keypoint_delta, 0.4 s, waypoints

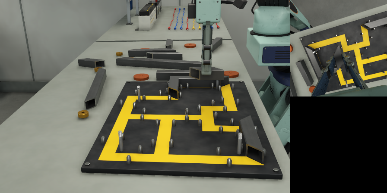R 155 277 909, 0 100 0, -14 0 -99, 29. Base. Camera 1251, -2 37 93, 100 5 0

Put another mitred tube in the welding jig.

R527517457497501468506501526 B500500500
